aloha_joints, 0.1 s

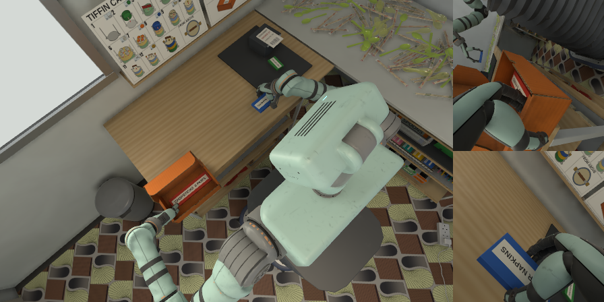R joints 21 42 -17 131 66 -117 80, 426 -230 882, -5 0 -100, 100 1 -5, 53, tips 13 6 105, 18 71 105, 3 71 105. L joints -9 55 8 108 116 -83 -74, 354 377 806, 37 0 -93, 5 100 1, 36, tips 13 -15 104, 18 -63 106, 4 -63 105. Torso joints 242. Base. Camera 68 208 1764, 32 -17 -93, -66 -74 -9
[-0.151, 0.961, 0.133, 1.890, 2.023, -1.453, -1.297, 0.44, 0.013, -0.015, 0.104, 0.018, -0.063, 0.106, 0.004, -0.063, 0.105, 0.363, 0.724, -0.289, 2.284, 1.158, -2.044, 1.400, 0.66, 0.013, 0.006, 0.105, 0.018, 0.071, 0.105, 0.003, 0.071, 0.105, 0.242, 0.000, 0.000, 0.000]

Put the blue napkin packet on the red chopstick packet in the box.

[-0.152, 0.962, 0.134, 1.891, 2.023, -1.452, -1.296, 0.43, 0.013, -0.017, 0.104, 0.018, -0.061, 0.105, 0.004, -0.062, 0.105, 0.364, 0.724, -0.289, 2.284, 1.158, -2.044, 1.400, 0.47, 0.013, 0.016, 0.105, 0.018, 0.065, 0.105, 0.003, 0.067, 0.105, 0.242, 0.000, 0.000, -0.001]
